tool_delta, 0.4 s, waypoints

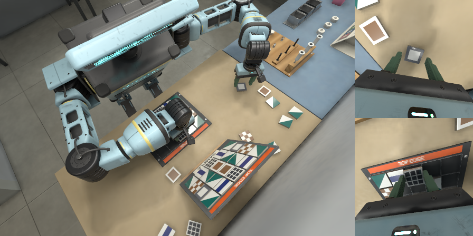R -31 727 270, 0 100 0, -76 0 -65, 47. L 274 735 530, 0 100 -1, -100 0 -9, 62. Base. Camera 774, -6 90 43, 100 7 0

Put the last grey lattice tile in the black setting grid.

R500500503500500500492 L501500504501499502500 B500500500
